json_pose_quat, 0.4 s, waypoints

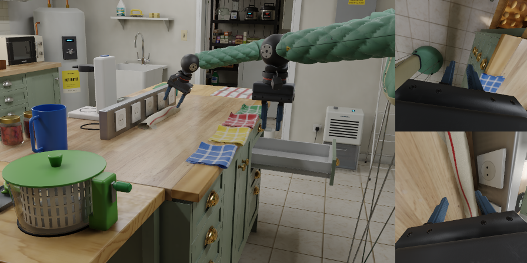R 1086 -49 1005, 43 1 -90, 90 3 43, 64. L 509 575 1110, 0 0 -100, 100 0 0, 28. Base. Camera 348 1647 1400, 32 -90 -28, -94 -34 2
{"right": {"position": [1.086, -0.049, 1.005], "rotation": [0.153, 0.678, 0.701, 0.158], "gripper": 0.064}, "left": {"position": [0.509, 0.575, 1.110], "rotation": [0.000, -0.706, -0.708, 0.001], "gripper": 0.028}, "base": [0.000, 0.000, 0.000]}

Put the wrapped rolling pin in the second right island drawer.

{"right": {"position": [1.101, -0.041, 0.995], "rotation": [0.156, 0.678, 0.700, 0.159]}}
